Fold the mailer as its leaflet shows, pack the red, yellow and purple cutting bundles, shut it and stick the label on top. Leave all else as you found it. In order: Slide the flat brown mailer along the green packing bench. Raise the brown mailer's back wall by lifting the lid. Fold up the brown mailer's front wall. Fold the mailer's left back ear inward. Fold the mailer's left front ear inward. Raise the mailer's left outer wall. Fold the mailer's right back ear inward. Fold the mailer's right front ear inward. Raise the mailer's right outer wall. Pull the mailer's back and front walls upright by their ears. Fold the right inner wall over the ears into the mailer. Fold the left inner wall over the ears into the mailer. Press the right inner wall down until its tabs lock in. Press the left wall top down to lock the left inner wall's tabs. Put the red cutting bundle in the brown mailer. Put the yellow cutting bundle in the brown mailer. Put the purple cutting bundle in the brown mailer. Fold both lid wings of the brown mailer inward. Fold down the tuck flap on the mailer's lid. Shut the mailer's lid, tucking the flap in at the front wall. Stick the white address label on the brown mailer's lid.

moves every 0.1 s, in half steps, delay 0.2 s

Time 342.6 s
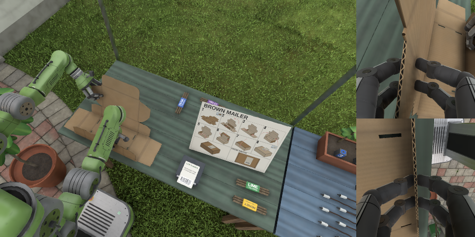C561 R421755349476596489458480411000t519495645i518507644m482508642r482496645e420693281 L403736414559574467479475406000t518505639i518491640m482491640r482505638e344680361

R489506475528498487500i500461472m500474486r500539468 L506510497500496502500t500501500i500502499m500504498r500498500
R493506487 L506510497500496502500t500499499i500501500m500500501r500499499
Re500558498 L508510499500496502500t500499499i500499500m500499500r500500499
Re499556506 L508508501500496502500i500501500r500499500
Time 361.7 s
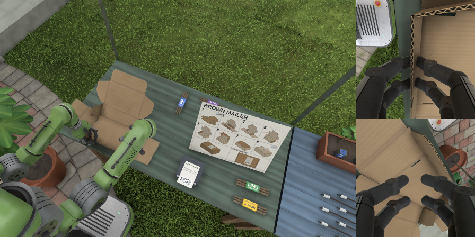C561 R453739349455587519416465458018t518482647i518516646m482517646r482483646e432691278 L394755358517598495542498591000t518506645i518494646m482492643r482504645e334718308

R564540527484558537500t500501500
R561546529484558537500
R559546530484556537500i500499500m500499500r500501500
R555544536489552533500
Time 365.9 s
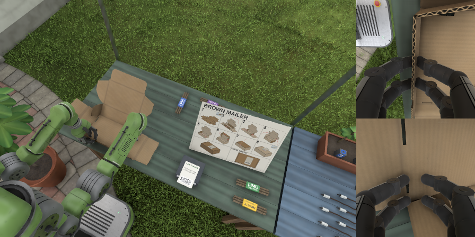C561 R446761364467593519416462540017t518483646i518516647m482517647r482484646e430700284 L394755359517598495542498591000t518506645i518494645m482492643r482505645e334718308

R561494412502494522500t500498500i500502500r500498500
R565496414501494526500t500499500
R561496416500494524500t500498500i500502500m500501500r500498500
R531498413492492515500
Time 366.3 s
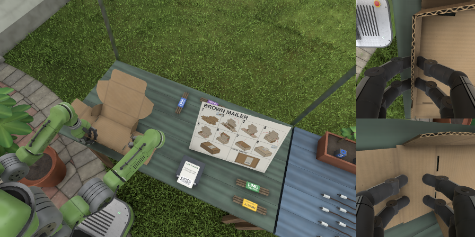C561 R458759345452586518422448536021t518482646i518518647m482518647r482482646e435698278 L394755358517598495542498591000t518506645i518494645m482492643r482505645e334718308

R495500409483490506500t500498500i500502500m500502500r500498500
R468502406478488498500
R453502413477488494500
R442504442480490496500m500501500r500499500
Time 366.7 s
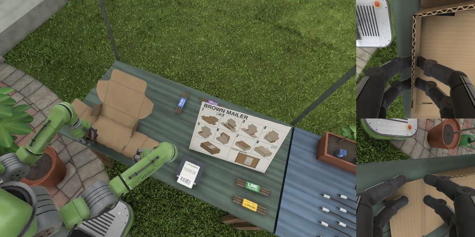C561 R460760326446584507423447536025t518480646i518520647m482520647r482480646e435695273 L394755358517598495542498591000t518506645i518494645m482492643r482505645e334718308

R436506479486492499500
R446504517494496499500
R461500542500500498500
R490496561506504497500
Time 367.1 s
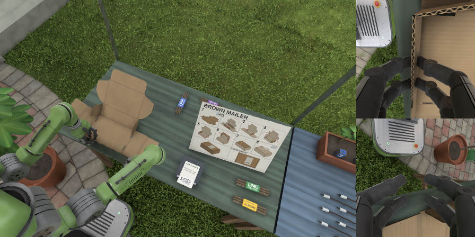C561 R448761320448585496420453537025t518479646i518520647m482521647r482479646e427695269 L394755358517598495542498591000t518506645i518494645m482492643r482505645e334718308

R511494569511506495500
R512492576513508489500
R502492579514510483500
R486496579514512481500 Li500542464r500465475
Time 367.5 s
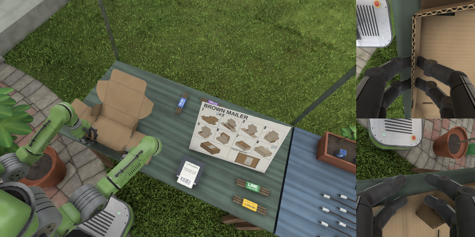C561 R448760334452588503419454537025t518479646i518520647m482521647r482479646e429696274 L394755359517598495542498591000t518506645i518494645m482492643r482505645e334718308

R470500575514510483500
R455502566510506483500
R442502550504504482500
R429504521500504484500i500502500
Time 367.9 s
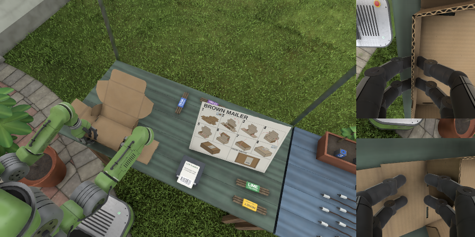C561 R443760350464592513416462539024t518479646i518519647m482521647r482479646e426698276 L394755358517598495542498591000t518506645i518494645m482492643r482505645e334718308

R434504495497502488500t500499500i500503500m500501500
R497498488502500502500
R569492491508500517500i500503500r500499500
R609488495513500528500i500502500
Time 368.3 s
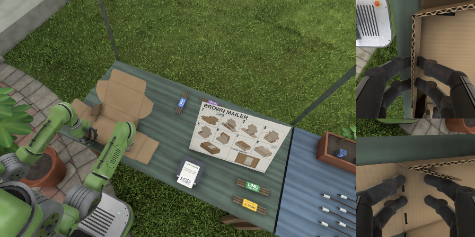C561 R434761352471595513414468540027t518479646i518521647m482521647r482479646e422699273 L394755358517598495542498591000t518506645i518494645m482492643r482505645e334718308

R613488492513500530500m500501500
R609486479515500532500
R606486467519502534500t500499500r500499500 L498506496500500500500
R601488456521506530500 L497506492506500497500
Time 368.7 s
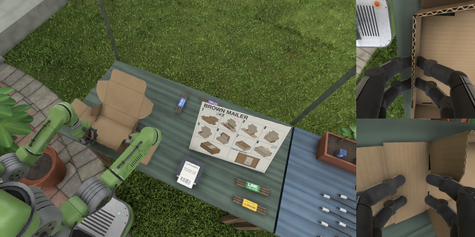C561 R457758350451584522424446536029t518478646i518523647m482522647r482478646e436697280 L394755359517598495542498591000t518506645i518494645m482492643r482505645e334718308

R599490452524510523500t500499500m500501500 L495504487513500493500
R598492450524512519500 L493504485515500493500
R591492453522512516500 L493500487513500491500
R555494470513508509500 L488492497502500484500
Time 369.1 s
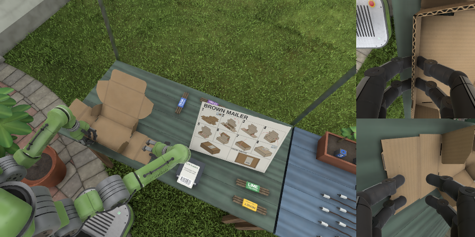C561 R478755341437568539438427529030t518477646i518523647m482523647r482477647e453694279 L394755357520598503541489590000t518506645i518494645m482492643r482505645e330720303

R517498488504504502500 L483484506490500477500
L479478510483500474500
R490498503 L479478510483500474500
R475502511498498500500 L485486507
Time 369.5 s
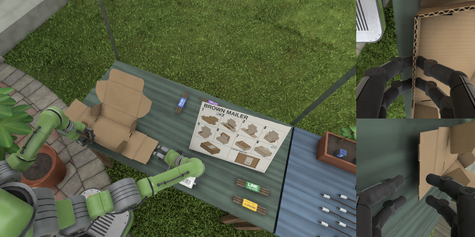C561 R486755338436562545443422527030t518477646i518523647m482523647r482477647e459693278 L392752358534594499540487591000t518506646i518494645m482492643r482505645e327720300

R458506520496496502500 L496496502497500494500
R447508525496494502500e471516509
R449506523498494502500 L500502498500500502500
R464504514 L505510492507500511500
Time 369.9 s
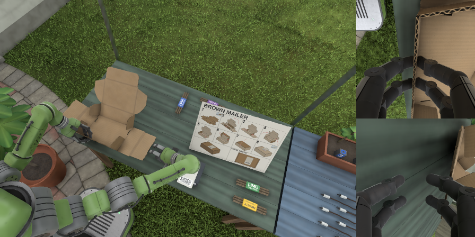C561 R479756341434563542443422527030t518477646i518523647m482523647r482477647e455694279 L390751359541591495539488591000t518506646i518494645m482492643r482505645e326720300

L511518487516500518500
L514522483522500522500
R496494500498498498500 L512522485522500522500
R479474508491496491500 L507516491513500513500
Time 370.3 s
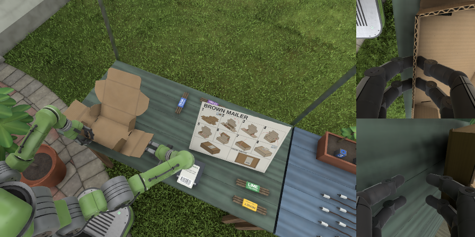C561 R474757343433562541443422526029t518477646i518522646m482523647r482477647e453696279 L392754357530595504540484590000t518506646i518494645m482492643r482505645e326721299

R460454520484492484500 L502508496504500504500
R447446525480492478500 Li500542463m500532479
R443448526480492476500i500501500
R443452526483496472500
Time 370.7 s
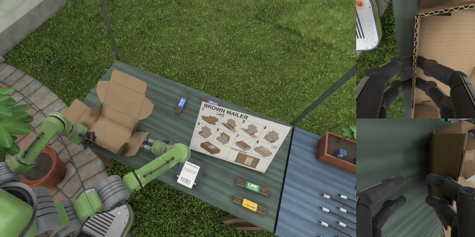C561 R468749346439573531434432531029t518477646i518522646m482523647r482477647e445692280 L393755356524597510541481589000t518506646i518494645m482492643r482505645e326721299

R443456528483498470500t500499500r500499500
R441466526483500468500
R441474526485500468500i500501500m500502500
R439480528485498470500e461506508 Le498500500
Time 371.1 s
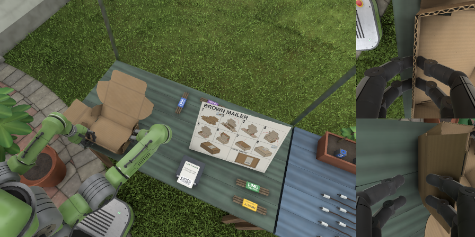C561 R457741352457588520420452538030t518477646i518523646m482523647r482477647e434689280 L393755356524597510541481589000t518506646i518494645m482492643r482505645e326721299

R439486528485498470500e468508515
R437496530487500474500m500502500e470506515
R437502528490500477500
R447498525492500479500m500503500
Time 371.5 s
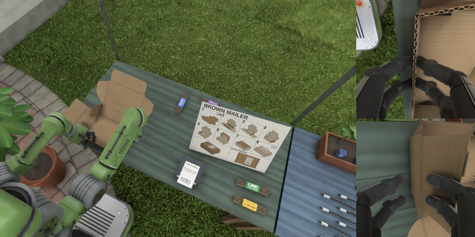C561 R444739357477597510412475541031t518476646i518523646m482523646r482476647e427690282 L393755356524597510541481589000t518506646i518494645m482492643r482505645e326721299

R464484516494500481500
R496454500497500486500i500502501e491490505 L500502504489500505500
R526432485501500488500i500503501m500505501e502490498 L503502508483500508500e516490516
R528452485e504494496 Le524496525
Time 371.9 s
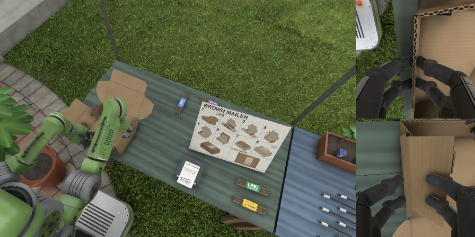C561 R438734360491599506410490542030t518476646i518523646m482523646r482476647e423689285 L393755356523597508541483590000t518506646i518494645m482492643r482505645e327720300

R513484491500500498500 L500504500494502503500
Rm500500501
hold
Rm500499500 L498504498
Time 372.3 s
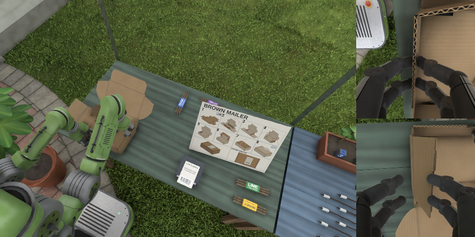C561 R441728359494600507410492542032t518476646i518524647m482526647r482476647e423688284 L394755357520598503542489590000t518506646i518494645m482492643r482505645e330720303

Ri500500499
R502500498i500500499
Ri500501500
Ri500501501
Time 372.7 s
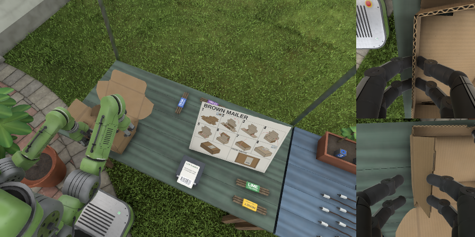C561 R442728359494600507410492542031t518476646i518523646m482524647r482476647e423688284 L393755357520598502542489590000t518506646i518494645m482492643r482505645e330720303

hold
hold
R522482498502500502500m500499500 L502504504489500505500
R542472504500498504500m500499500 L503504508483500508500
R540496536491494505500 L503504506487500507500
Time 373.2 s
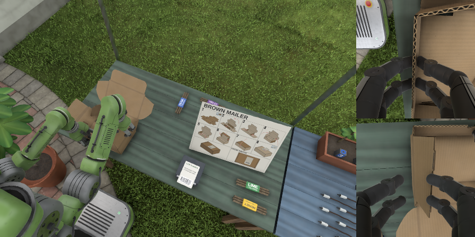C561 R443727359493600507410491542032t518476646i518524647m482524647r482476647e424687285 L394755357519598500541492591000t518506646i518494645m482492643r482505645e332719305

R529530569481490506500
R521544585477490506500
R518544582477490506500m500501500
R512530556486494503500e522472579
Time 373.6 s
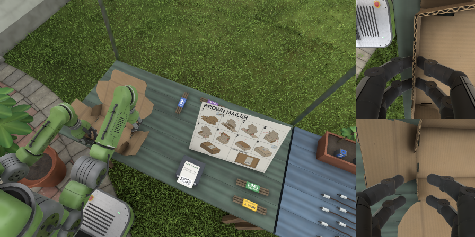C561 R450731370488599495408491538032t518476646i518524647m482523646r482476647e431681302 L394755358517598495541497591000t518506646i518494645m482492643r482505645e334718308

Re507486531
R498500500
hold
hold
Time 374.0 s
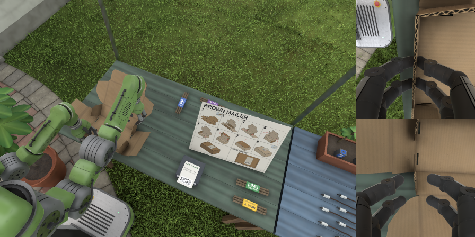C561 R452734377487598487407493536032t518476646i518524647m482524647r482476647e434677312 L394755358517598495541498591000t518506646i518494645m482492643r482505645e334718308

hold
R500502502
Li500542462
hold
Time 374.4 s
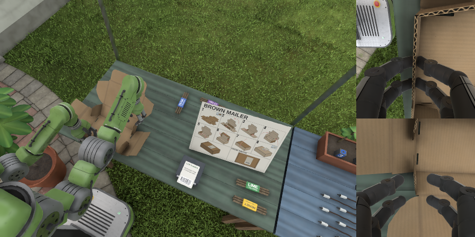C561 R452735377488598488407493536032t518476646i518524647m482524647r482476647e434678312 L394755358517598495541497591000t518506646i518494645m482492643r482505645e334718308

hold
R494522495498500500500i500498500m500499500r500501500 Lt500476486i500540465m500529482r500467478
R493544491t500504499i500492498m500493498r500507498 Lt500479489i500537470m500525486r500472482
R491554489t500502500i500497500m500498500r500502500 Lt500481490i500535473m500522488r500475485
R491554489498500502500i500497500m500498500r500502500 Lt500483492i500533475m500520490r500477487
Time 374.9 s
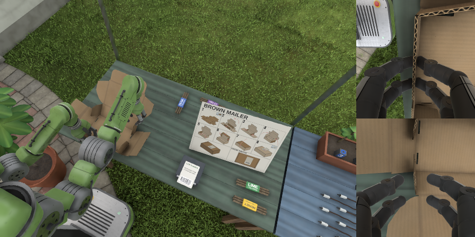C561 R451738377487598487407493536031t518476646i518523647m482524646r482477647e434680312 L394755358517598495541497591000t518506646i518494645m482492643r482505645e334718308

R493554489t500506498i500491497m500491497r500509497 Lt500484492i500531477m500518491r500479488
R493550491t500504500i500496500m500496500r500504500 Lt500485493i500530479m500517492r500479489
R495532493t500503501i500498501r500503501 Li500529480m500516493r500480490
Rt500502501m500500502 Lt500486493i500529481m500515493r500481490
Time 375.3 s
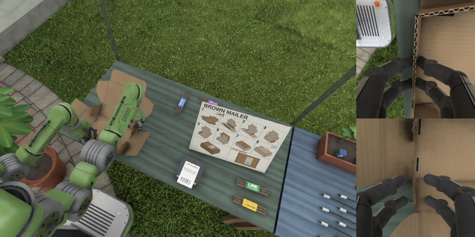C561 R450749375487598485407493536018t518482645i518515645m482517645r482484645e433686311 L394755358517598495541497591000t518506646i518494645m482492643r482505645e334718308

Rt500503499i500495499m500496499r500504499 Li500528481
Rt500508497i500487495m500488496r500512496
Rt500503500i500498500m500497500r500502500 Lt500487494i500527482m500514494r500482491
Rt500502500i500496499m500497499r500504499
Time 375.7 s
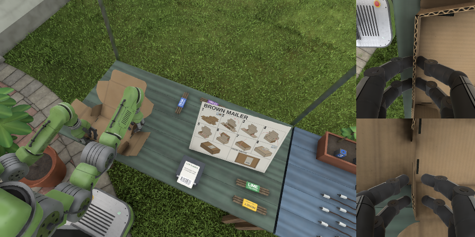C561 R449752375487598486407493536013t518485646i518513646m482514645r482486646e433687310 L394755358517598495541497591000t518507646i518494645m482492643r482505646e334718308

Rt500506498i500490496m500491497r500510496
Rt500510496i500486494m500487495r500514494
Rt500511495i500484492m500485493r500517492
Rt500511495i500483491m500485492r500519490
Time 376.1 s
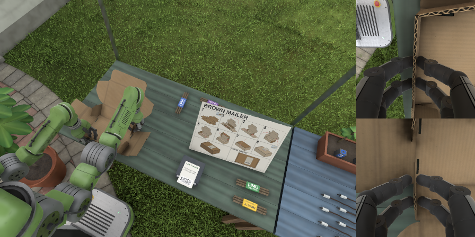C561 R449752375487598486407493536000t518491644i518506644m482507643r482491644e433687310 L394755358517598495541497591000t518507646i518494645m482492643r482505646e334718308

hold
R498498498502502498500
R491500491513506489500 L498504496502500498500
R484502480526510479500 L497504494506500497500
R481504474535510473500 L495504491508502497500
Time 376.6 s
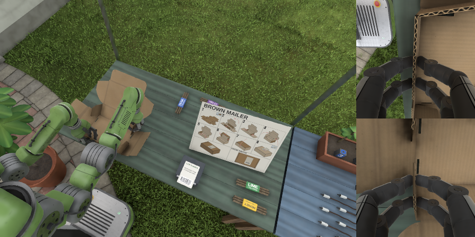C561 R449752374490599490408494538000t518492644i518505644m482506643r482492644e431689307 L394755358517598496541497591000t518507646i518494645m482492643r482505646e334718307

R481508472537508476500 L495504491508502497500
R483510474538504478500 L497504494508500497500
R485512474540502478500 L497504494508500497500
R487514474542502480500 L497504494508502497500
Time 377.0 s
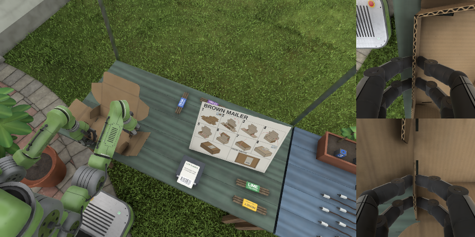C561 R446754370507598516409500542000t518492644i518505644m482506643r482492644e422702286 L394755357520598502541490591000t518507646i518494645m482492644r482506646e331720304

R487518474542500480500 L497502494508502497500
R488520477542500480500 L497502494509500495500
R490520479538500480500 L497502494507500495500t500490496i500521488m500511496r500486494
R493514485526498487500 L498502496504500498500t500497499i500508497m500504499r500495498
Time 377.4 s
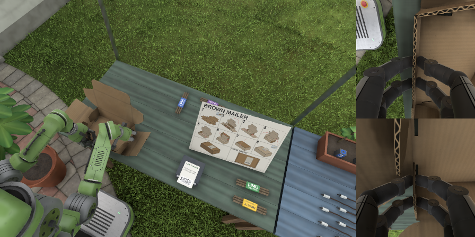C561 R444757366521587545410500543000t518492644i518505643m482506643r482492644e416711263 L393755356523597508541483590000t518507646i518494645m482492644r482506646e327721300

Lt500501500i500499500m500499500r500501500
Li500499500
R498502500 L500502500t500502499i500499499m500499499r500502499
Lt500502500i500498500m500498500r500502500
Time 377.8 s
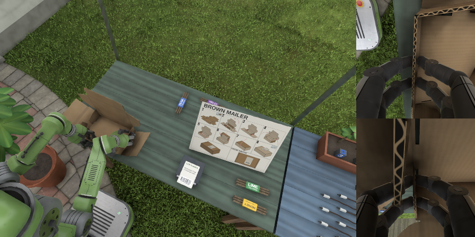C561 R443758364526580554409500543000t518492644i518505643m482506643r482492644e414713255 L393755356524597510541481589001t518508647i518491646m482490644r482507646e326721299

Lt500507500i500495500m500494501r500508500
Lt500510501i500489501m500487502r500511501
hold
Lt500505500i500494500m500493501r500506500
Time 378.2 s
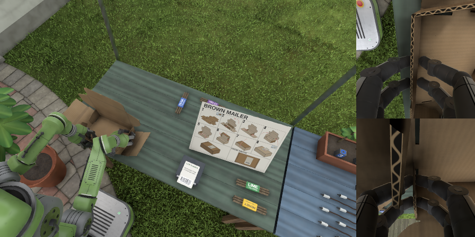C561 R443758364525580554409500543000t518492644i518505643m482506643r482492644e414713255 L393756356524597510541481589013t518515647i518486646m482484645r482514646e326721299

Lm500498501r500503500
Li500499500m500502501
L498492498t500501500i500499500r500502500
L489460493
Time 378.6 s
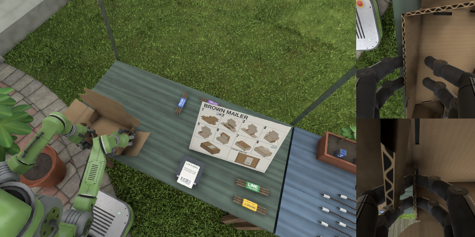C561 R443758364525580554409500543000t518492644i518505643m482506643r482492644e414713255 L393756356524597510541481589023t518520647i518481646m482478646r482519646e326721299

L481428490498496500500t500501500i500498500m500499500r500502500
L478428500494480503500m500499500
L480446514489462507500t500502500i500498500m500499500
L483462524485448510500r500501500
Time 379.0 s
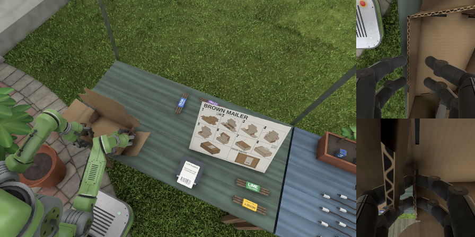C561 R443758364525580554409500542000t518492644i518505643m482506643r482492644e414713255 L390744355523597509536483592026t518521647i518479646m482478647r482521646e327718300

L483472530481442512500m500499500r500501500
L483476532481440510500i500499500r500501500
L483478532483440510500t500501500i500498500m500498500r500502500
L486482535487438509500
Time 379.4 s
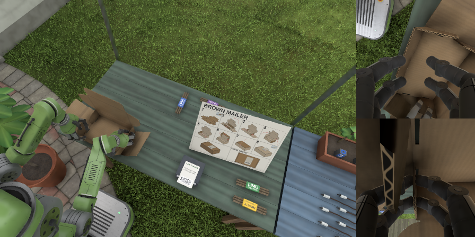C561 R443758364525580554409500542000t518492644i518505643m482506643r482492644e414713255 L386738361513599504497497600029t518523647i518478646m482478647r482522646e333709307

L488488537489438509500t500502500m500498500r500502500
L492494541493438507500
L493500544495436508500i500499500r500501500
L495504546499436506500t500501500m500499500r500501500
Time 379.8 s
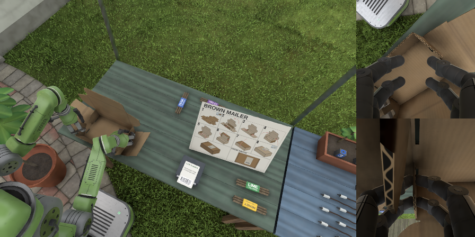C561 R443758364525580554409500542000t518492644i518505643m482506643r482492644e414713255 L383735369506600499453504588032t518524647i518476646m482476647r482524647e336700313

L495508548501436506500t500501500i500498500m500498500r500501500
L495510548502438504500t500501500m500499500r500501500
L497508544502442504500
L497504528502462504500
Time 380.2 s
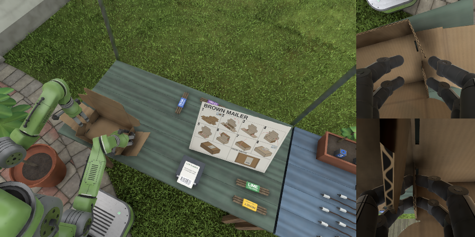C561 R443758364525580554409500542000t518492644i518505643m482506643r482492644e414713255 L382737380502600499418502557035t518525647i518474646m482474647r482525647e340697320

hold
hold
hold
Le493466489
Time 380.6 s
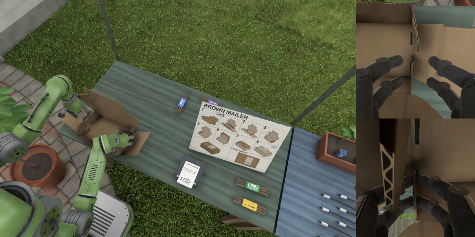C561 R443758364525580554409500542000t518492644i518505643m482506643r482492644e414713254 L382738384500600500410500543036t518526647i518474646m482474647r482526647e341696322

hold
hold
Rt500509496i500486493m500486493r500517491 L498538498
Rt500507497i500488495m500489495r500515493 L498574498
Rt500506498i500490496m500491496r500513494 L498584498
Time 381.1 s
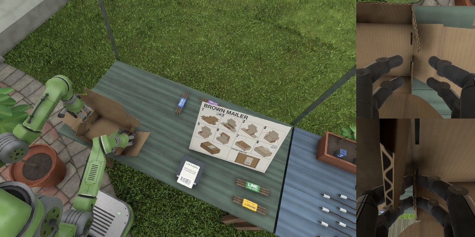C561 R443758364525580554409500542000t518492644i518505644m482506643r482492644e414713255 L382741384500600500410500543036t518526647i518474646m482474647r482526647e341698322

Rt500505498i500491496m500492496r500512495 L500568498t500498500i500503500m500502500r500498500
Ri500492497m500492497r500511495 L500540498t500496499i500505499m500505499r500495499
Rt500504498m500493497 L502512498502500498500t500498500i500502500m500503500r500498500
Ri500493497r500510495 Lt500499500i500501500m500502500r500499500
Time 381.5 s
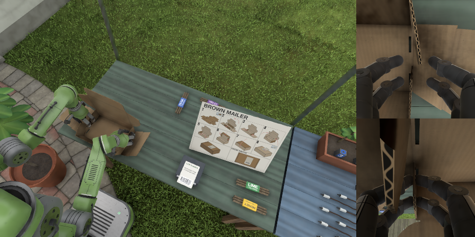C561 R443758364525580554409500542000t518491644i518506644m482506643r482492644e414713254 L382755383500600500410500543032t518524647i518476646m482476647r482524646e340705320

Rm500494497 L500498496t500496499i500505499m500506499r500494499
Rt500503499r500509496 L500498498t500498500i500501500m500502500r500498500
L502498498t500496500i500504500m500505500r500496500
Ri500494498 Lt500497501i500503501r500497501
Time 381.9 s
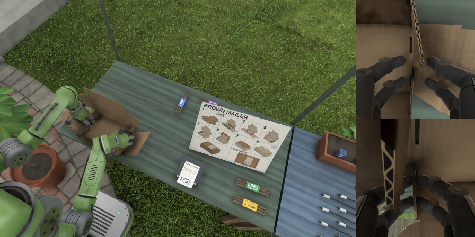C561 R443758364525580554409500542000t518491644i518506644m482507644r482492644e414713254 L382755383500600500410500543025t518521646i518479646m482481646r482520646e340705320

Lt500496500m500504500r500496500
L500498498t500495500i500504500m500505500r500495500
Ri500494497 Lt500495500i500505500m500505500r500495500
L502500496t500495500i500505500m500505500r500495500
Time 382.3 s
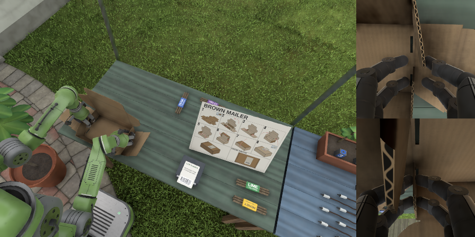C561 R443758364525580554409500543000t518491645i518506644m482507644r482492644e414713254 L383755383500600500410500543018t518516646i518482647m482485646r482516646e340705320

Lt500495500i500505500m500505500r500495500
Lt500495500i500505500m500505500r500495500
Ri500494498 L500498498t500495500i500505500m500505500r500495500
Lt500495500i500505500m500501500r500495500
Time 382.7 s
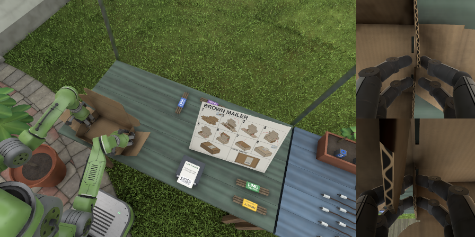C561 R443758364525580554409500542000t518491645i518506644m482507644r482492644e414713254 L383755383500600500410500543006t518510647i518488647m482490647r482510647e340705320

L500502500t500495500i500505500r500495500
Rm500494498 L503514508t500499499i500502499m500504499r500498499
L508528517t500496497i500508496m500510496r500493496
L508538517t500492496i500512494m500515494r500489494
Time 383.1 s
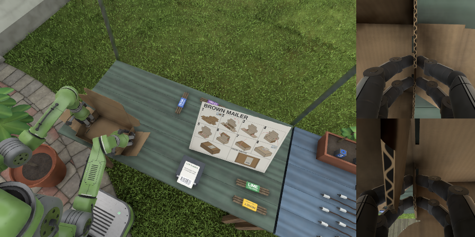C561 R443758364526580554409500542000t518491645i518506644m482507644r482492645e414713255 L384756384500600500410500543000t518507647i518491647m482491647r482507647e341705321

Rt500502499i500495498m500496498r500507497 L507538515t500491496i500513494m500515493r500487494
Rt500501499i500498499m500498499r500502499 L503526506m500514494r500488495
Rt500499500i500501500m500501500r500499500 L500514502
Rt500499500i500501500m500501500r500499500
